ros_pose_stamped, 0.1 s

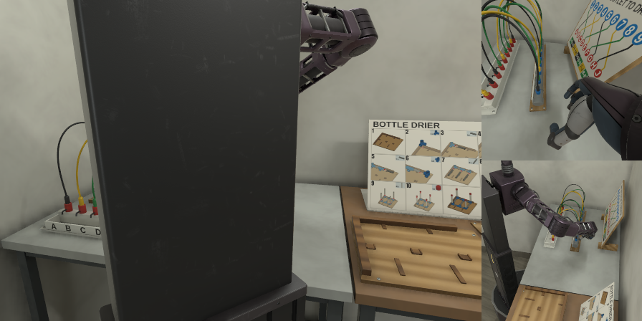R 348 -354 202, -31 36 -88, 94 28 -21, 34, tips 12 7 94, 13 72 94, 6 36 62, -8 34 55, -17 33 50. Base. Camera -447 138 420, 83 -48 -27, -50 -86 -1
pose: {position: {x: 0.3478, y: -0.3539, z: 0.2018}, orientation: {x: -0.598, y: -0.764, z: -0.048, w: 0.239}}
gripper: {position: 0.0345}
thumb: {thumb_x: 0.0124, thumb_y: 0.0069, thumb_z: 0.0936}
index: {index_x: 0.0125, index_y: 0.0716, index_z: 0.0940}
middle: {middle_x: 0.0056, middle_y: 0.0364, middle_z: 0.0622}
ring: {ring_x: -0.0084, ring_y: 0.0340, ring_z: 0.0553}
little: {little_x: -0.0175, little_y: 0.0332, little_z: 0.0501}
base: {forward: 0.0000, left: 0.0000, turn_left: 0.000}

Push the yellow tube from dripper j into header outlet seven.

finished: true
